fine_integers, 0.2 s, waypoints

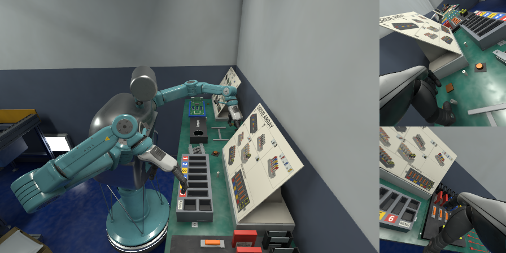R 339 -419 241, 0 0 -100, 94 -35 0, 96, tips 15 -12 123, 21 106 124, 4 106 125. L 642 120 103, -1 0 -100, -37 93 0, 27, tips 16 -18 107, 16 -76 108, 6 -44 75. Base. Camera 440 -841 701, -5 86 -52, 100 4 -3
33947,-41945,24076,25774,17920,-5,9600,1504,-1205,12307,2122,10566,12424,405,10635,12532,64173,12013,10335,5950,-30755,-38,2710,1631,-1770,10662,1615,-7596,10752,633,-4364,7458,0,0,0

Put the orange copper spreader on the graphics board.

33953,-41923,24085,25801,17937,41,9600,1500,-1198,12308,2123,10560,12426,403,10630,12534,67210,6933,9335,3934,-31150,34,2683,1598,-1775,10685,1610,-7612,10756,633,-4405,7459,-12,58,4
